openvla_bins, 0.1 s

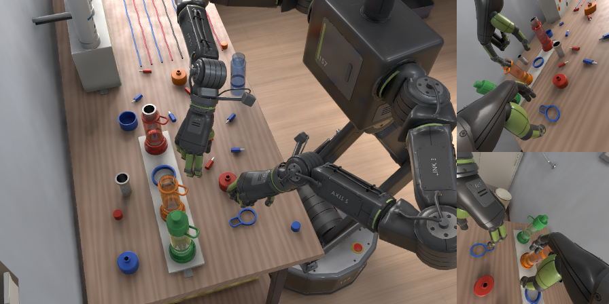R -66 21 1141, 0 58 81, -35 76 -55, 60, tips 15 9 125, 24 84 125, 6 84 125, -9 40 66, -21 39 60. L 61 116 1157, -1 59 81, 97 21 -14, 61, tips 15 -9 124, 24 -85 125, 6 -85 126, -10 -40 66, -21 -39 60. Base. Camera 1120, 0 -58 -81

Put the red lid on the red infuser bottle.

139 130 143 127 123 122 160 128 128 128 128 128 128 128 128 128 128 128 128 128 128 128 133 137 122 129 129 128 163 128 128 128 128 128 128 128 128 128 128 128 128 128 128 128 128 128 128
